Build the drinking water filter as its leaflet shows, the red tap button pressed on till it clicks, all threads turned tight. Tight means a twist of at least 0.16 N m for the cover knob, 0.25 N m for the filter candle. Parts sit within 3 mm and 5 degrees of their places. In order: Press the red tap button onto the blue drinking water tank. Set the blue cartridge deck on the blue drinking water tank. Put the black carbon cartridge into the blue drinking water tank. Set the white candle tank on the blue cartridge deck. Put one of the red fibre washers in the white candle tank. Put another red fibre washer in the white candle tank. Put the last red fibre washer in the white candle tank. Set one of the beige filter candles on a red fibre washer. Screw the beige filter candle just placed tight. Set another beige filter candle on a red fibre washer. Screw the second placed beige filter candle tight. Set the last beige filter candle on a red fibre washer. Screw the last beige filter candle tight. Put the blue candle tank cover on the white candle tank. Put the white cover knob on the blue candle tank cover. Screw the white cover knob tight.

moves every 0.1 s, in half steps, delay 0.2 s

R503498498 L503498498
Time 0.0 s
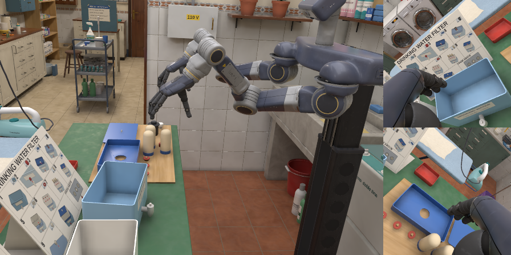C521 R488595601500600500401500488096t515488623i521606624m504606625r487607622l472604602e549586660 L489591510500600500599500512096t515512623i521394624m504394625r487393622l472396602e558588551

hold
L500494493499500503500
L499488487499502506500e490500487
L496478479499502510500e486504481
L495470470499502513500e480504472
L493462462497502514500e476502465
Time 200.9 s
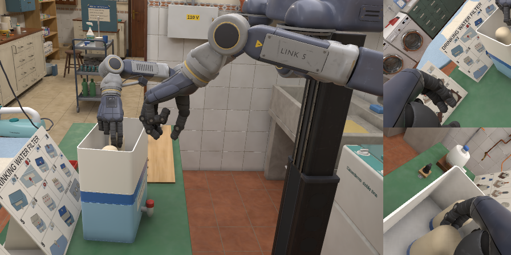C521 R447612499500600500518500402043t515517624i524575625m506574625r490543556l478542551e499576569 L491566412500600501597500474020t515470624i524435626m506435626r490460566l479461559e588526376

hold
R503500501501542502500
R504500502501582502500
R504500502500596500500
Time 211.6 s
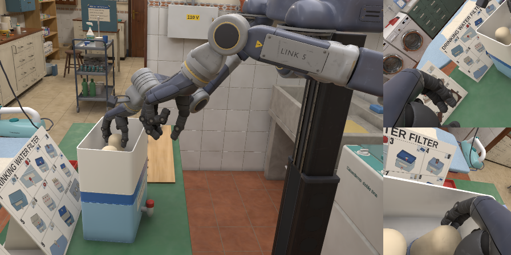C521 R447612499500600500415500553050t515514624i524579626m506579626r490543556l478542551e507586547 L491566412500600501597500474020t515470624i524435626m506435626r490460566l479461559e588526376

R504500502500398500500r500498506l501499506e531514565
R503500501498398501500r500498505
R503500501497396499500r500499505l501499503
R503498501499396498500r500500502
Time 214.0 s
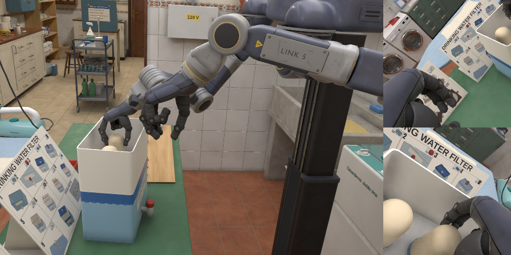C521 R447613499500600500403500526042t515518624i524575625m506576625r490541558l479541553e512590558 L491566412500600501597500474020t515470624i524435626m506435626r490460566l479461559e588526376

R504498502500560500500
R504498502500520500500t502518497i499491499m500491498r499502499
hold
hold
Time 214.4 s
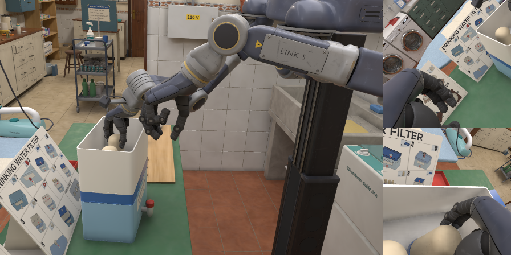C521 R447613499500600500432500574042t514518624i524575625m506575625r490542556l478541551e505585544 L490567412500600501597500474020t515470624i524435626m506435626r490460566l479461559e587526376

hold
hold
Rt501509499i499496499m500495499
R502498503500498500500t500499500i500499500m500499500
R502498503500494500500t500498500i500501500m500501500
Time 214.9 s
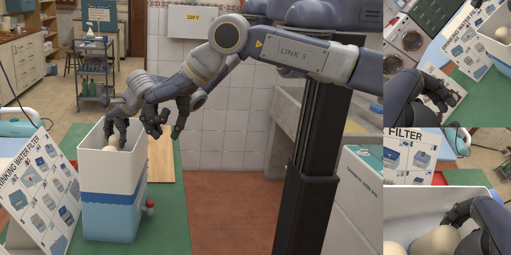C521 R447613499500600500432500574042t515518624i524575625m507575626r490543556l478542551e505584543 L491566412500600501597500474020t515470624i524435626m506435626r490460566l479461559e588526376

R504498502500486500500t500498500i500503500m500503500
R503498501500452500500t500497500i500504500m500504500
R501500502500416500500t500496500i500505500m500505500r500499502l500499501e525526570
R503500505500400500500t500498500r501496503l501498505
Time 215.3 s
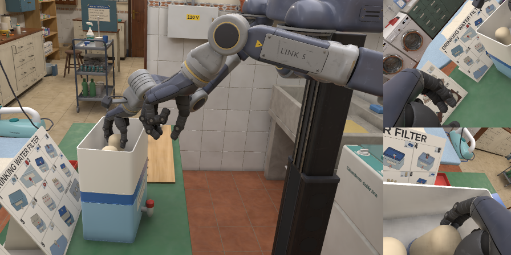C521 R447613499500600500425500566048t515515624i524577626m507578626r490543556l478541551e506585544 L491566412500600501597500474020t515470624i524435626m506435626r490460566l479461559e588526376

R503498505498398501500i499502500r500499505l501498505
R502498503497398499500r500499503l501498504e532512567
R503500501500396500500r500501505l500500504
R500498500500396500500m500499500
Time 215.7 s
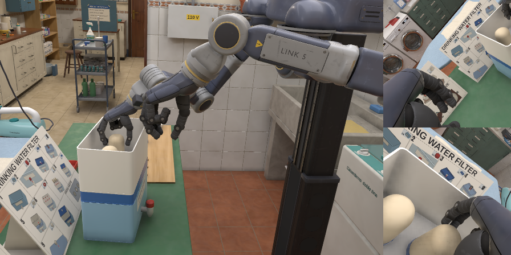C521 R447613500500600500400500498055t515512624i524581626m507582626r490541560l479539555e513591560 L491566412500600501597500474020t515470624i524435626m506435626r490460566l479461559e588527376

R501498502497398499500r500501503l500500502
R500498504497398499500r500500502l500500501
R500498504497398499500
R499498503499398498500r500499501
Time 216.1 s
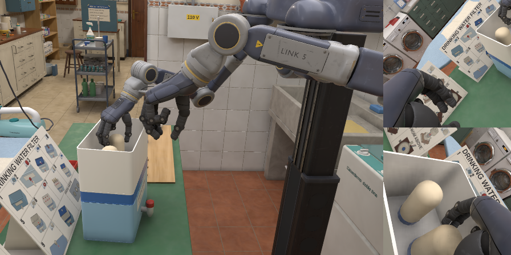C521 R447613499500600501431501428054t515512624i524581626m507581626r490541564l478539559e514589571 L491566412500600501597500474020t515470624i524435626m506435626r490460566l479461559e588526376

R501498502499404498500t500504500i500496500m500495500r500499501
R503496501497440499500t500512500i500488500m500487500e460462492
R503496501498478501500t500512500i500488500
Rt500500499i500500499m500499499
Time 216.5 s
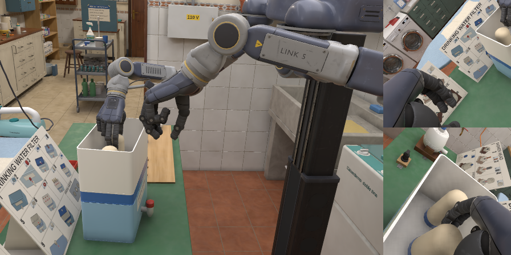C521 R447613500500600501496501400049t515514624i524579626m507578626r490540566l478539559e503579573 L490566412500600501597500474020t515470624i524435626m506435626r490460566l479461559e588526376

R503498505500510500500t500507499i499499499m500498498r500500499l501500499
R503500505499546498500t501514498i499495499m499494497r500500497l501500497
R502500503500584500500t502517497i499492499m499491497
R504498502500602500500r500500497l501500497
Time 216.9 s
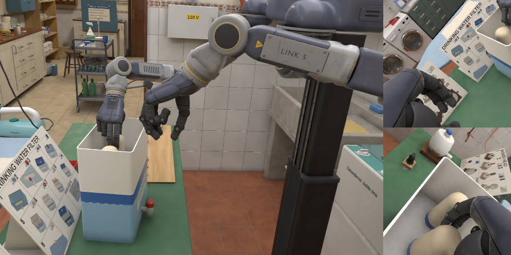C521 R447613499500600501492501400044t514517624i524576625m507576626r490540565l479539559e502578574 L491566412500600501597500474020t515470624i524435626m506435626r490460566l479461559e588526376

R504498502498604501500t502517497i499490498m500489497r500500497
R503498501498604501500t502516497r500500497l500501498
R500498500501606502500r500500497l500500498
R501498502501606502500e492510449
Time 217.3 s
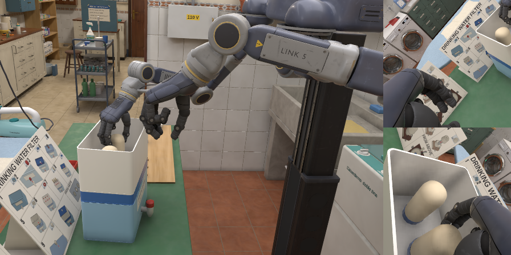C521 R447613500500600500426500433042t515519624i523576625m506576625r490540561l479539555e513587574 L491566412500600501597500474020t515470624i524435626m506435626r490460566l479461559e588526376

R501498502501604502500t502517497i499491499r500501497l500501498
R501498502500604500500
R501498502500606500500
R501498502503606501500t502518497r499501499l500501499e455466417
